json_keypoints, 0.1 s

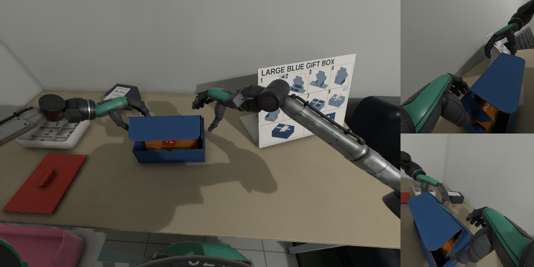R 490 18 981, -2 47 -88, 78 56 28, 78, tips 16 0 124, 21 93 125, 4 92 125, -12 92 122, -27 93 108. L 491 238 943, 6 -50 -86, -79 51 -35, 52, tips 15 -13 125, 21 -81 125, 4 -80 125, -12 -81 122, -28 -83 110. Base. Head 3 45. Camera 118 4 1333, 65 4 -76, 6 -100 -1
{"right": {"points": [491.8, -37.4, 1086.8, 451.6, -8.6, 967.1, 528.0, 45.6, 994.2], "thumb": [15.6, -0.3, 124.4], "index": [21.2, 92.9, 125.5], "middle": [4.3, 91.7, 125.4], "ring": [-12.5, 91.6, 121.6], "little": [-27.4, 93.1, 107.8]}, "left": {"points": [483.0, 298.1, 1046.6, 462.2, 256.0, 930.5, 519.1, 219.5, 955.9], "thumb": [15.0, -13.4, 125.0], "index": [20.8, -80.9, 125.4], "middle": [4.4, -80.4, 125.4], "ring": [-12.5, -81.1, 121.5], "little": [-27.8, -82.6, 109.6]}, "base": [0.0, 0.0, 0.000], "head": [0.061, 0.779]}

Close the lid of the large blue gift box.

{"right": {"points": [467.0, 0.1, 1117.8, 423.5, 22.9, 998.4, 509.6, 61.6, 1012.6], "thumb": [14.6, 1.7, 124.4], "index": [21.2, 92.5, 125.5], "middle": [4.4, 92.2, 125.4], "ring": [-12.5, 92.2, 121.5], "little": [-27.3, 93.1, 108.0]}, "left": {"points": [482.8, 298.7, 1045.7, 463.1, 255.8, 930.1, 517.3, 221.0, 954.2], "thumb": [16.0, -15.4, 124.0], "index": [21.2, -77.8, 125.3], "middle": [4.4, -79.9, 125.5], "ring": [-12.5, -80.9, 121.5], "little": [-27.9, -83.2, 109.6]}}
